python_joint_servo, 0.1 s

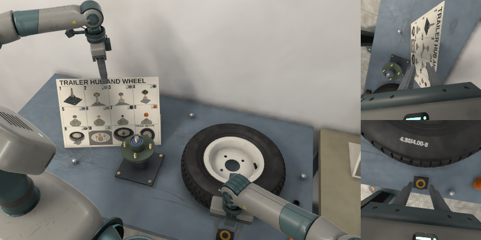R joints 87 62 -115 130 -109 71 -123, 426 -317 55, 0 0 -100, 25 -97 0, 58. L joints 112 46 -106 92 -75 90 -3, 637 316 322, -1 0 -100, 73 68 0, 37. Torso joints 746. Base. Camera -66 -404 1086, 61 33 -72, 49 -87 1
right.servo_j([1.526, 1.088, -2.001, 2.276, -1.907, 1.232, -2.144])
right.gripper.move(0.058)
left.servo_j([1.959, 0.806, -1.847, 1.607, -1.304, 1.574, -0.061])
left.gripper.move(0.037)
torso.move(0.746)
base.move(0.000, 0.000, 0.000)

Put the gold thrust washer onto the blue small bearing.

right.servo_j([1.496, 1.065, -2.036, 2.243, -1.951, 1.188, -2.140])
left.servo_j([1.960, 0.805, -1.847, 1.606, -1.303, 1.575, -0.061])
